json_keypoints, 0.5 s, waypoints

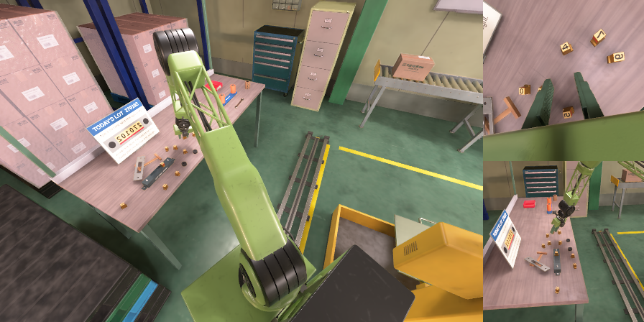R 1009 -161 71, 47 -1 -88, -24 -96 -11, 38. Base. Camera 2 145 886, 53 -42 -73, -62 -78 0
{"arm": {"points": [952.6, -160.0, 177.1, 1015.6, -133.6, 74.3, 1001.7, -189.4, 67.7]}, "base": [0.0, 0.0, 0.000]}

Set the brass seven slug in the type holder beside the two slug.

{"arm": {"points": [982.2, -270.9, 145.1, 1058.8, -227.1, 58.8, 1069.3, -284.1, 58.6]}, "base": [0.1, 0.0, 0.000]}
